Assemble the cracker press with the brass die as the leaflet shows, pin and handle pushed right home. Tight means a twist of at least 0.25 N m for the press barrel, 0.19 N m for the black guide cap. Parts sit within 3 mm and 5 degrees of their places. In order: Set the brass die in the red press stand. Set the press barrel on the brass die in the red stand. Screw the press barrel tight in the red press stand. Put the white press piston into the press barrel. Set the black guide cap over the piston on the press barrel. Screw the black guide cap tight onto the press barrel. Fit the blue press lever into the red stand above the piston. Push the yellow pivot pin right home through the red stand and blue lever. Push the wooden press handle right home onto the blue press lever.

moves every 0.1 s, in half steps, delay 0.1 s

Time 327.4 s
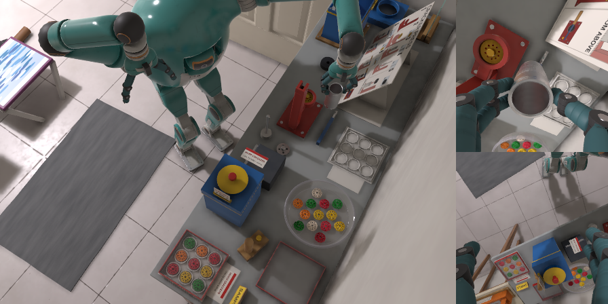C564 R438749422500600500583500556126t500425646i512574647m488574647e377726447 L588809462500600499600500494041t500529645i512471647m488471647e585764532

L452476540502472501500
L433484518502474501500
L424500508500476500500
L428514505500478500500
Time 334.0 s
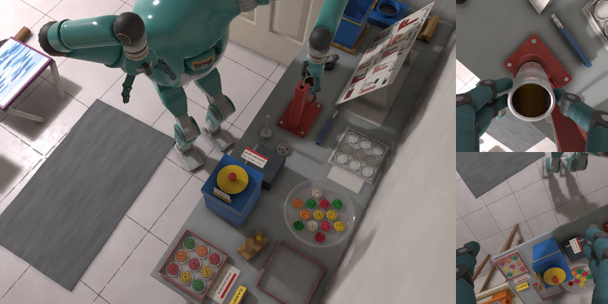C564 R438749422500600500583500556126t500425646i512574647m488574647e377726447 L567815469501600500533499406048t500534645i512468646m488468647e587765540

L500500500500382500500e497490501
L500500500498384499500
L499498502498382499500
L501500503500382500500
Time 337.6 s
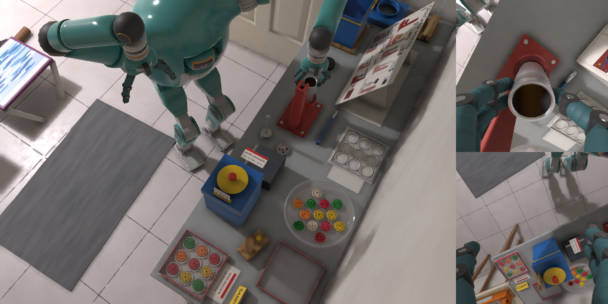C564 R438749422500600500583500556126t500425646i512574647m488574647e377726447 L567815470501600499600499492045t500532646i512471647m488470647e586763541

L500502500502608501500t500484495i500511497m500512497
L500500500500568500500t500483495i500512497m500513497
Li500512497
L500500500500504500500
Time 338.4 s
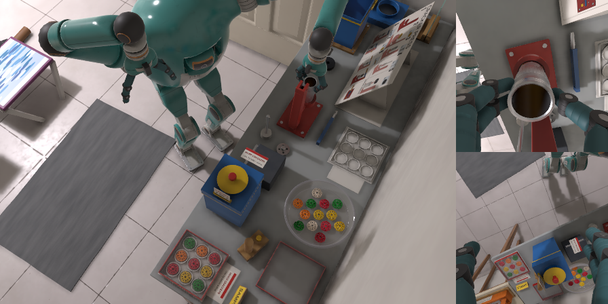C564 R438749422500600500583500556126t500425646i512574647m488574647e377726447 L567816469501600499566499425042t500530645i512471646m488471646e587765541

L498500499500612500500e501504498
L498500499500608500500t500488497i500509498m500509498
L498500499500570500500t500496499i500503499m500503499
L500500500500520500500t500501500i500499500m500499500
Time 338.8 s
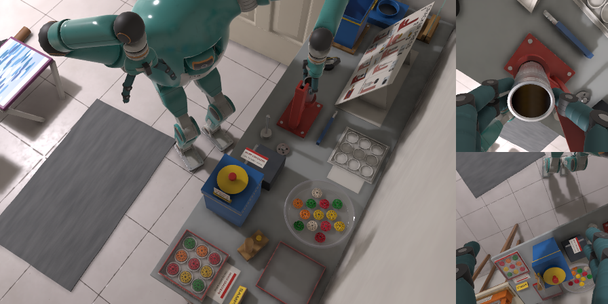C564 R438749422500600500583500556126t500425646i512574647m488574647e377726447 L567816469500600500498500400042t500530645i512471646m488471646e587766540

L500500500500468500500t500502500i500498500m500498500
L500500500500428500500t500503500i500497500m500497500
L500500500498400499500t500504500i500496500m500496500
L502500501498388499500e497488503
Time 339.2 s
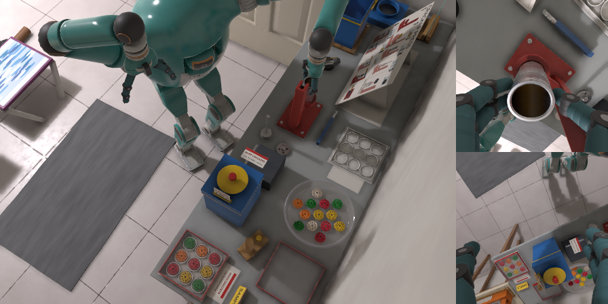C564 R438749422500600500583500556126t500425646i512574647m488574647e377726447 L567816469500600500514500401047t500532645i512469646m488469646e587766540

L502500501500384500500
L499500502500382500500
L499500502500382500500t500501500i500499500
L500500500500382500500e496488498
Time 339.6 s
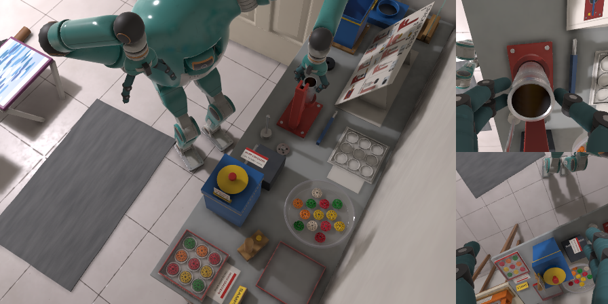C564 R438749422500600500583500556126t500425646i512574647m488574647e377726447 L567816469501600499584499446052t500535645i512466646m488466646e587764541

L500500500500382500500
L500498500500390500500t500496500i500504500m500504500
L502500501500432500500t500495500i500505500m500505500
L500500500500482500500
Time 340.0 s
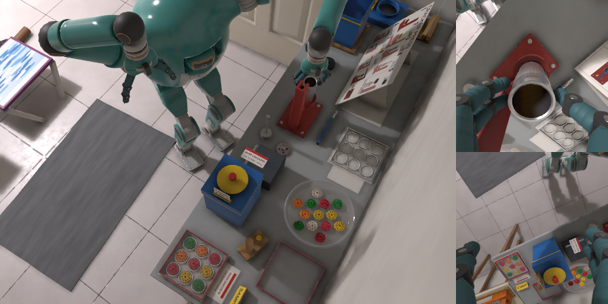C564 R438749422500600500583500556126t500425646i512574647m488574647e377726447 L567816470501600500596499528052t500535645i512466646m488466646e586763541

L500500500500534500500t500495500i500505500m500505500
L500500500500572500500t500499500i500505500m500505500
L500500500500598500500i500501500m500501500e501502503
L500502500500612500500t500494499i500504499m500505499
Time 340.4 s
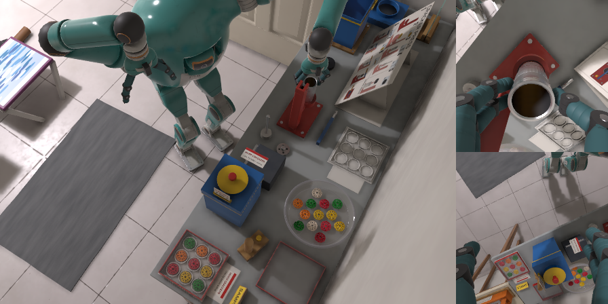C564 R438749422500600500583500556126t500425646i512574647m488574647e377726447 L567816470501600500598499520044t500531646i512470647m488470647e586763541

L501502498500616500500t500487497i500508498m500508498
L501500498500616500500t500483495i500511497m500512497
L498500499500616500500i500511497e501504498
L498500499500616500500i500513497m500513497
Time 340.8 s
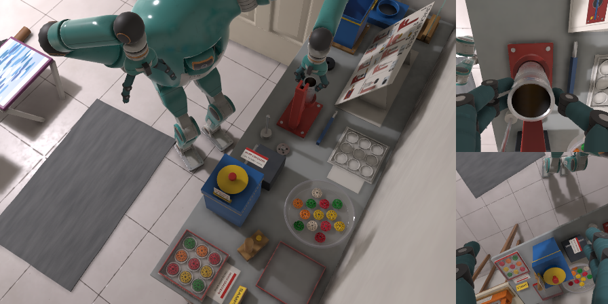C564 R438749422500600500583500556126t500425646i512574647m488574647e377726447 L567816469501600499574499433042t500530645i512471646m488471647e587765541

L498500499500616500500t500485496
L498500499500610500500t500488497i500509498m500510498
L498500499500570500500t500496499i500503499m500503499
L500500500500520500500t500501500i500499500m500499500
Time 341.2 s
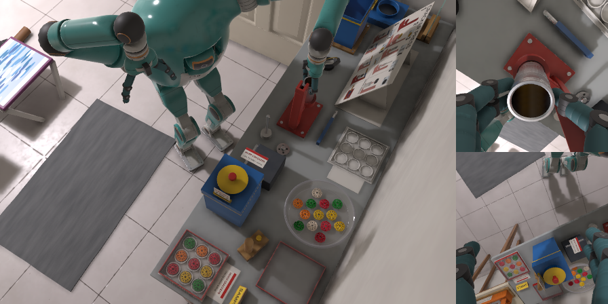C564 R438749422500600500583500556126t500425646i512574647m488574647e377726447 L567816469500600499498499400042t500530645i512471646m488471646e587767540

L500500500500468500500t500502500i500498500m500498500e497490501
L500500500500426500500t500503500i500497500m500497500
L500498500500400500500t500504500i500496500m500496500
L502500501500388500500
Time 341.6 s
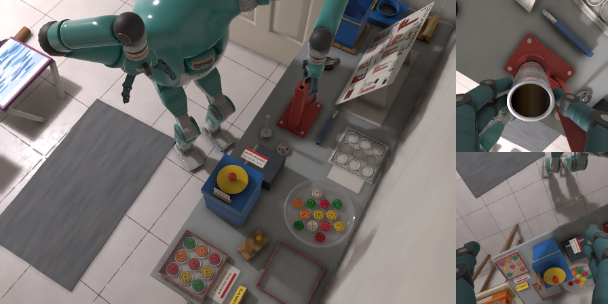C564 R438749422500600500583500556126t500425646i512574647m488574647e377726447 L567816469500600499506499400046t500532645i512469646m488469647e587765540

L502500501500386500500
L501500503500384500500e497488503
L499500502500382500500t500501500
L500500500500380500500
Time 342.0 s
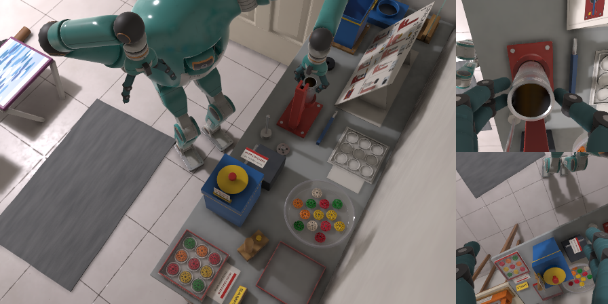C564 R438749422500600500583500556126t500425646i512574647m488574647e377726447 L567816469501600499584499445052t500535645i512466646m488466646e587764541

L500500500500382500500
L500500500500392500500t500496500i500504500m500504500
L499500502500432500500i500505500m500505500
L500500500500482500500t500495500
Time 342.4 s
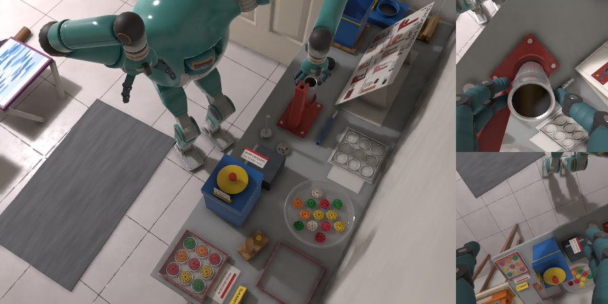C564 R438749422500600500583500556126t500425646i512574647m488574647e377726447 L567816469501600500596499528052t500535645i512466646m488466647e586763541

L500500500500534500500t500495500i500505500m500505500e500496504
L500500500500572500500t500501500i500505500m500505500
L500500500500598500500t500498500i500501500m500502500
L501502498500612500500t500492498i500505499m500506499
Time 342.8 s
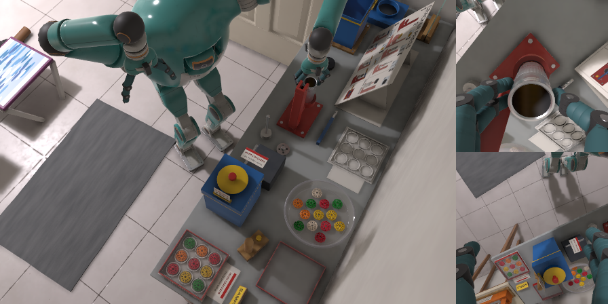C564 R438749422500600500583500556126t500425646i512574647m488574647e377726447 L567816470501600499599499512044t500532645i512470647m488470647e586763541

L501500498500618500500t500485497i500509498m500509498
L500500500500616500500t500484496i500511497m500511497e499500497
L498500499500616500500t500484496i500512497m500513497
L498500499500616500500i500513497
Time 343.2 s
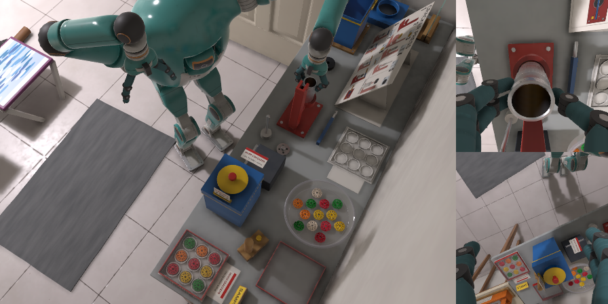C564 R438749422500600500583500556126t500425646i512574647m488574647e377726447 L567816469501600499574499433042t500530645i512471646m488471647e587764541

L498500499500618500500i500512497
L498500499500610500500t500488497i500509498m500509498
L498500499500568500500t500496499i500503499m500503499
L498500499500520500500t500501500i500499500m500499500
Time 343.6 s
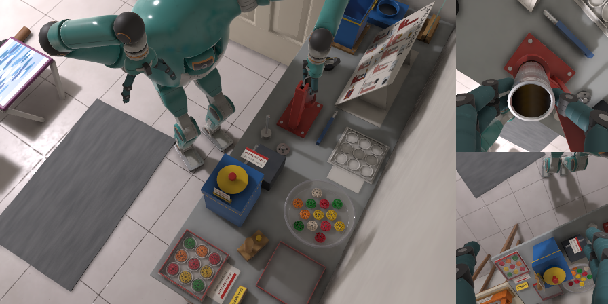C564 R438749422500600500583500556126t500425646i512574647m488574647e377726447 L567816469500600500498500400042t500530645i512471646m488471647e587767540

L500500500500468500500t500502500i500498500m500498500
L500500500500428500500t500503500i500497500m500497500e497490501
L502500501500402500500t500504500i500496500m500496500
L502500501500388500500t500504500
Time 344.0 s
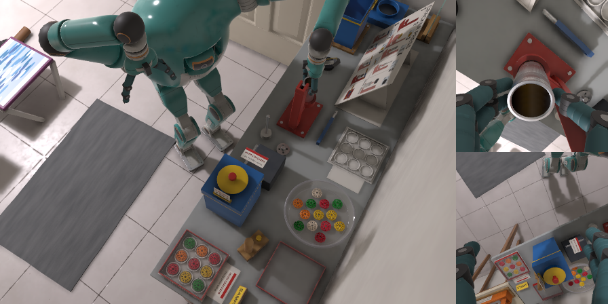C564 R438749422500600500583500556126t500425646i512574647m488574647e377726447 L567816469500600500514500401047t500532645i512469646m488469647e587766540

L502500501500382500500m500497500
L500500500500382500500t500501500e496488498
L499500502500384500500m500499500
L499498502500382500500
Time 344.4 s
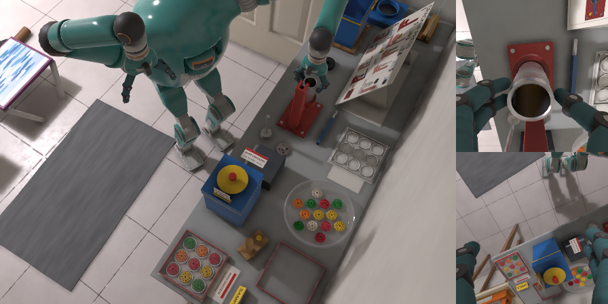C564 R438749422500600500583500556126t500425646i512574647m488574647e377726447 L567816469501600499584499446053t500536645i512466646m488465647e587764541

L500500500500382500500
L500500500500390500500t500496500i500504500m500504500
L500500500500432500500t500495500i500505500m500505500e497490501
L500500500500482500500m500505500
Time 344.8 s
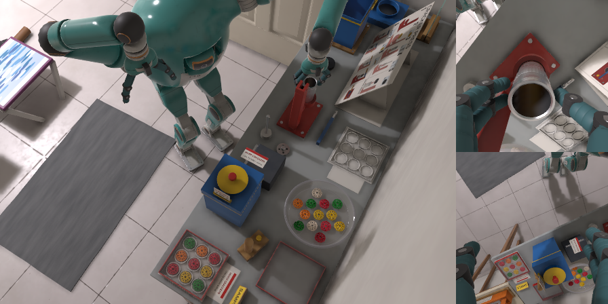C564 R438749422500600500583500556126t500425646i512574647m488574647e377726447 L567816469501600500596499528052t500535645i512466646m488466647e586763541

L500500500500536500500t500495500i500505500m500505500
L500502500500574500500t500501500i500505500m500505500
L500500500500600500500t500499500i500501500m500501500
L500500500500612500500t500493499i500504499m500504499
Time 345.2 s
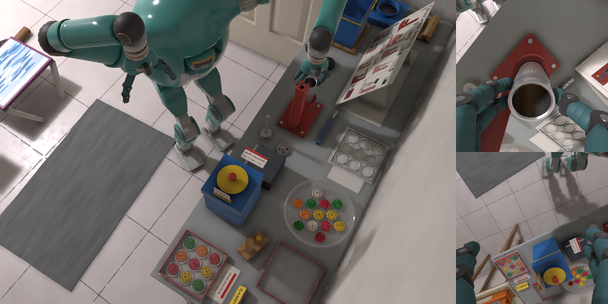C564 R438749422500600500583500556126t500425646i512574647m488574647e377726447 L567816470501600499598499520044t500532646i512470646m488470647e586763541

L501502498500618500500t500486497i500508498m500508498e501504498
L501502498500618500500t500483495i500511497m500511497
L498500499500616500500m500512497
L498500499501614498500t500484496i500513497m500513497
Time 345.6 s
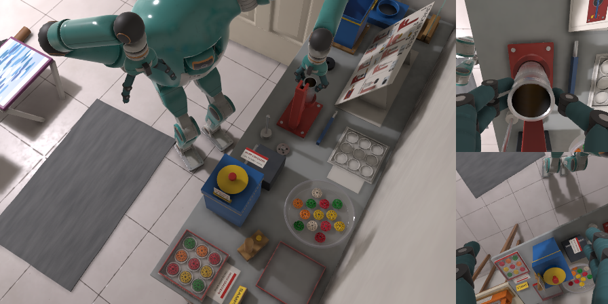C564 R438749422500600500583500556126t500425646i512574647m488574647e377726447 L567816469501600499580499440042t500530645i512471646m488471647e587765541

L500500500501606498500
L502500501500590500500i500514497e499500497
L505500502500564500500i500515497m500510498
L510500502498538499500
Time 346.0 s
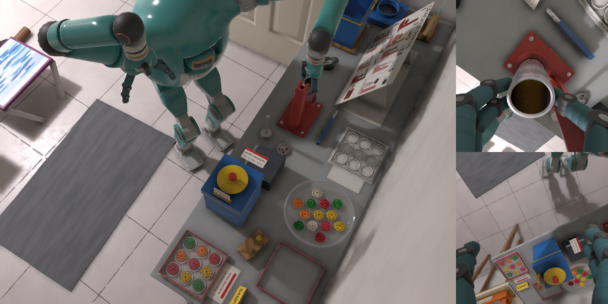C564 R437749422500600500583500556126t500425646i512574647m488574647e377726447 L565816469500600500506500400040t500529645i512469647m488474646e587766540

L513500499499520497500i500517496m500506498
hold
hold
hold
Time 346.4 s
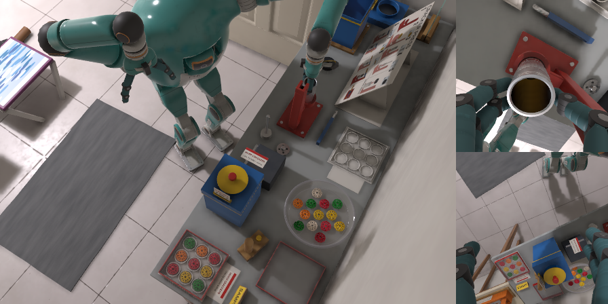C564 R437749422500600500583500556126t500425646i512574647m488574647e377726447 L565816469500600500488500401040t500529645i512469647m488474646e587766540

L503502499500500500500
hold
hold
hold
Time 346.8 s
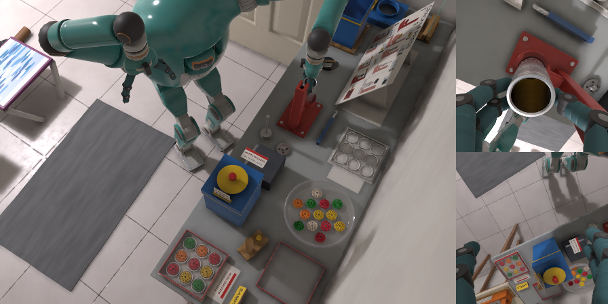C564 R438749422500600500583500556126t500425646i512574647m488574647e377726447 L565816469500600500487500401040t500529645i512469647m488474646e587766540

L500500500500500500500
hold
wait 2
L503500499t500487496
L507500499t500494498i500508498m500503499
